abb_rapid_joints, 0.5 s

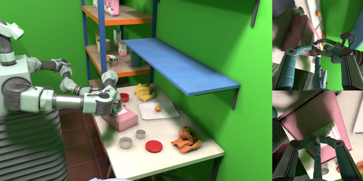R joints 79 19 -83 91 -142 107 -97, 545 -45 82, 14 4 -99, 68 -73 7, 13, tips 0 -14 146, 13 8 146, -12 7 146. L joints 67 40 -100 136 11 -77 -48, 488 34 130, 79 -51 -34, 49 19 85, 39, tips 0 28 147, 24 -14 147, -24 -14 146. Torso joints 365. Base. Camera 133 -1230 846, 38 81 -44, 91 -42 1
T_ROB_R: MoveAbsJ [79.0,19.1,-82.9,90.8,-141.5,107.4,-97.3], vmax, fine, tool0;
T_ROB_R: g_MoveTo 13.0;
T_ROB_R: Set_thumb [0.0,-14.3,145.9];
T_ROB_R: Set_index [12.7,7.6,146.1];
T_ROB_R: Set_middle [-12.4,7.3,146.0];
T_ROB_L: MoveAbsJ [67.0,40.5,-100.3,135.5,10.9,-76.7,-47.7], vmax, fine, tool0;
T_ROB_L: g_MoveTo 39.4;
T_ROB_L: Set_thumb [0.0,27.7,146.6];
T_ROB_L: Set_index [23.9,-13.8,146.9];
T_ROB_L: Set_middle [-24.2,-13.8,146.2];
Set_torso [365.4];
Set_base [0.0,0.0,0.0];

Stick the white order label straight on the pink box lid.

T_ROB_R: MoveAbsJ [82.6,22.7,-82.0,94.2,-139.5,110.9,-99.2], vmax, fine, tool0;
T_ROB_R: g_MoveTo 46.5;
T_ROB_R: Set_thumb [0.0,-33.8,147.3];
T_ROB_R: Set_index [26.6,14.8,146.6];
T_ROB_R: Set_middle [-28.8,16.7,147.3];
T_ROB_L: MoveAbsJ [71.4,45.7,-100.0,136.3,12.7,-70.6,-49.7], vmax, fine, tool0;
T_ROB_L: g_MoveTo 39.2;
T_ROB_L: Set_thumb [0.0,27.8,146.5];
T_ROB_L: Set_index [24.0,-13.8,146.9];
T_ROB_L: Set_middle [-23.7,-13.4,146.2];
